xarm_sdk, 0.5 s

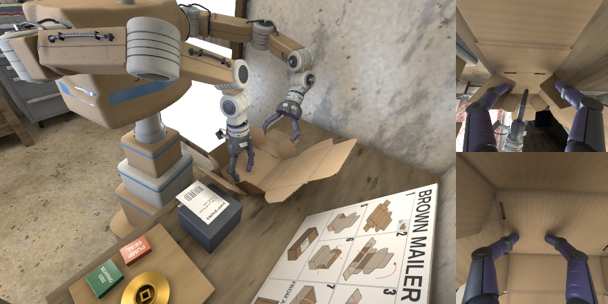R 462 -55 859, 23 -4 -97, 19 98 1, 43, tips 0 -30 146, 0 30 146. L 504 136 890, -4 -67 -74, 100 -6 0, 81, tips 0 49 146, 0 -48 146. Base. Camera 616 -513 1357, -32 69 -65, 88 47 7
right.set_servo_cartesian([461.7, -55.4, 859.0, 179.7, 13.4, 168.8])
right.set_gripper_position(292)
right.move_thumb(0.0, -30.3, 145.9)
right.move_index(0.0, 29.6, 146.5)
left.set_servo_cartesian([503.6, 135.9, 889.8, -179.7, 42.1, 86.7])
left.set_gripper_position(543)
left.move_thumb(0.0, 49.0, 145.6)
left.move_index(0.0, -48.1, 146.2)
base.move(0.0, 0.0, 0.0)

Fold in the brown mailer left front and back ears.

right.set_servo_cartesian([458.7, -57.6, 848.8, 180.0, 12.8, 169.0])
right.set_gripper_position(193)
right.move_thumb(0.0, -29.1, 146.2)
right.move_index(0.0, 20.9, 145.9)
left.set_servo_cartesian([501.7, 144.5, 884.1, -179.6, 42.2, 83.5])
left.set_gripper_position(850)
left.move_thumb(0.0, 84.9, 138.9)
left.move_index(0.0, -89.8, 136.6)
